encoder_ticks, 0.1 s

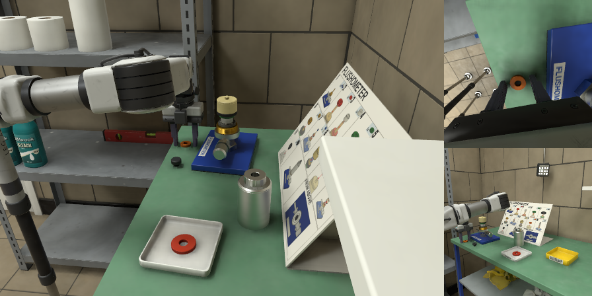R joints 9 100 -99 110 -84 78 10, 575 335 12, 1 0 -100, 100 0 1, 48. Torso joints 568. Base. Camera 786 -557 477, -10 88 -47, 99 11 -1
2149,3181,924,3296,1091,2940,2156,48,568,0,0,2048

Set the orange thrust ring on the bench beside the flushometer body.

2150,3183,926,3296,1093,2941,2156,48,568,0,0,2048
